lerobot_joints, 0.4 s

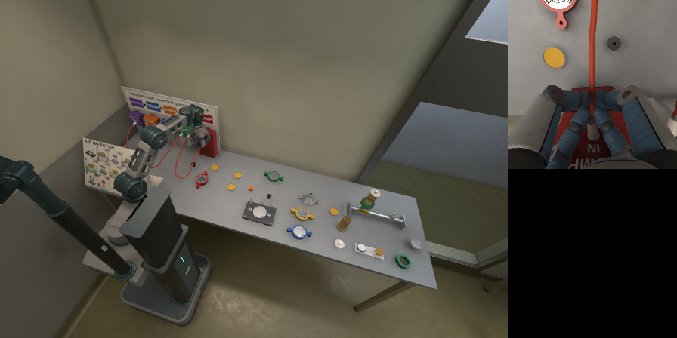R joints 81 27 40 58 -5 78 -56, -60 -643 166, 0 -7 -100, 68 -73 5, 8, tips 0 -14 157, 15 0 158, 0 13 157, -15 0 156. Torso joints 593. Base. Camera -640 341 1183, 14 -65 -75, -96 -28 6
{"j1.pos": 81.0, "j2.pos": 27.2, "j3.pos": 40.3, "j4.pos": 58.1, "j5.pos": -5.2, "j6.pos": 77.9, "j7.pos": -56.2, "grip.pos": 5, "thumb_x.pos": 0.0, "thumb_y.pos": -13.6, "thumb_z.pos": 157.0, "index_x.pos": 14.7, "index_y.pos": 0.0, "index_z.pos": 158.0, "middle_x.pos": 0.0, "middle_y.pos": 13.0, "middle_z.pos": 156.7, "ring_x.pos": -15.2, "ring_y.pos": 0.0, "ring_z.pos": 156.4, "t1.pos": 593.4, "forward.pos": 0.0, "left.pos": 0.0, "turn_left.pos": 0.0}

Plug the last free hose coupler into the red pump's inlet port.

{"j1.pos": 79.4, "j2.pos": 29.6, "j3.pos": 37.5, "j4.pos": 62.6, "j5.pos": -4.9, "j6.pos": 75.6, "j7.pos": -57.5, "grip.pos": 0, "thumb_x.pos": 0.0, "thumb_y.pos": 10.0, "thumb_z.pos": 142.2, "index_x.pos": -20.8, "index_y.pos": 0.0, "index_z.pos": 132.5, "middle_x.pos": 0.0, "middle_y.pos": -19.1, "middle_z.pos": 133.2, "ring_x.pos": 17.3, "ring_y.pos": 0.0, "ring_z.pos": 133.9, "t1.pos": 593.4, "forward.pos": 0.0, "left.pos": 0.0, "turn_left.pos": 0.0}
